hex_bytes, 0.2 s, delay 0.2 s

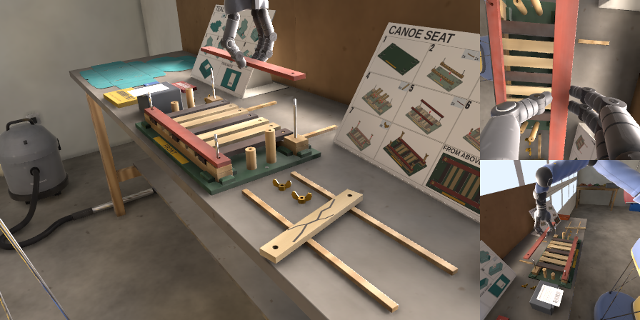R 6 229 1063, 0 100 2, 86 0 51, 26, tips 0 -25 176, 15 24 178, -15 24 178. Base. Camera 1244, -3 43 90, 100 8 0

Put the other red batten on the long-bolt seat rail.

7EC7FB877800800800ED8800800800800800800800800800800800800
